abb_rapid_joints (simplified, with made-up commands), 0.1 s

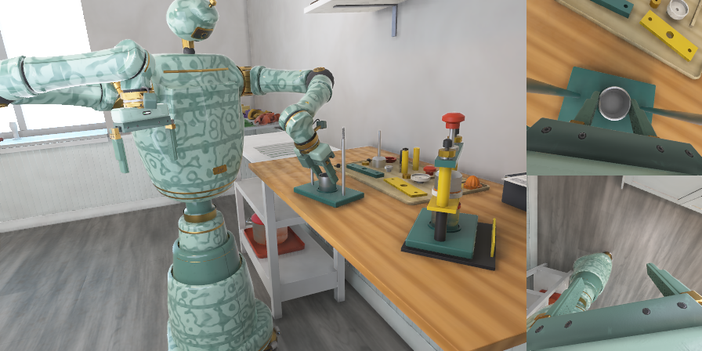R joints 135 81 -119 134 -116 113 -165, 326 -335 1080, 1 0 -100, 0 -100 0, 110. L joints 94 14 -108 90 116 -123 16, 488 132 941, 14 49 -86, 97 -25 1, 50. Torso joints 352. Base. Camera 1019 -691 1241, -67 69 -28, 73 68 -7
T_ROB_R: MoveAbsJ [135.1,80.9,-118.5,134.5,-116.4,113.2,-164.8], v10, fine, tool0;
T_ROB_R: g_MoveTo 110.0;
T_ROB_L: MoveAbsJ [94.1,13.9,-107.7,89.9,115.9,-122.5,16.2], v10, fine, tool0;
T_ROB_L: g_MoveTo 50.5;
Set_torso [351.8];
Set_base [0.0,0.0,0.0];

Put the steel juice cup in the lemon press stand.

T_ROB_L: MoveAbsJ [94.2,13.9,-107.7,89.8,115.9,-122.6,16.2], v10, fine, tool0;
T_ROB_L: g_MoveTo 64.8;
Set_base [0.1,-0.1,0.0];
